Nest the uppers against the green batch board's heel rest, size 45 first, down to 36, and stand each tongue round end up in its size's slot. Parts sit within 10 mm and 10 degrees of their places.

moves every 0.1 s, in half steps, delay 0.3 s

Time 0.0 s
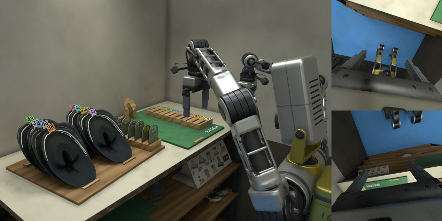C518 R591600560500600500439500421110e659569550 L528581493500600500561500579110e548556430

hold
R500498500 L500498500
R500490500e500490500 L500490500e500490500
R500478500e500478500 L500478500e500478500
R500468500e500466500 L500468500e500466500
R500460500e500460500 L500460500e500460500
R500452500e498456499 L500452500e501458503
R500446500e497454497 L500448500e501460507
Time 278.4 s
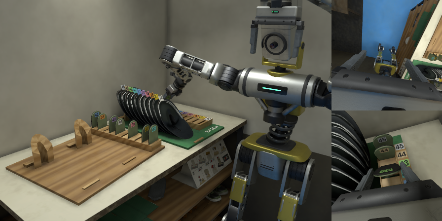C518 R503624681448574542563500577073e507547600 L579527461500600500422500563110e642502478

R503506499497498497500
R497502503494498493500
R495502502493500491500
R494502504491500490500
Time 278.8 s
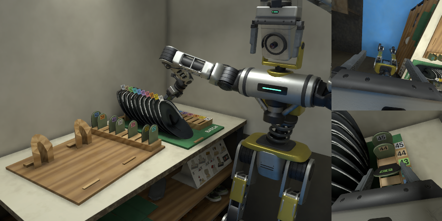C518 R504626680448574543563500577073e507547601 L579527461500600500422500563110e642502478

R494502504491500490500
R494502504491500490500
R493502506491500490500
R493502506491500490500
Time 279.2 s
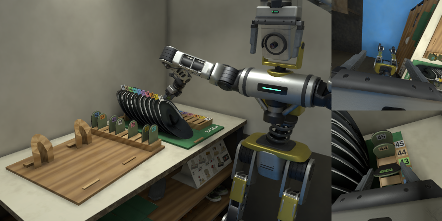C518 R503626681452578539563500578073e507547601 L579527461500600500422500563110e642502478

R494502504493500491500
R493502506493500491500
R493502506493500491500
R493504506493500491500
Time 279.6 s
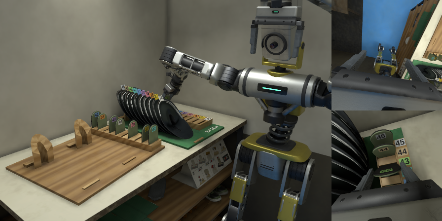C518 R501626682457584534563501577073e507548601 L579527461500600500422500563110e642502478

R493504506493500491500
R495504507492500492500
R493506506492500492500
R494508504494498493500
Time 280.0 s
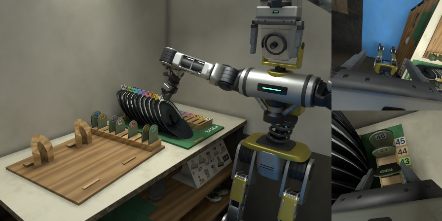C518 R500627683464588530563500577073e507549602 L579527461500600500422500563110e642502478

R495508502496498494500
R496508505494500493500
R496510505494500493500
R498510506495500496500
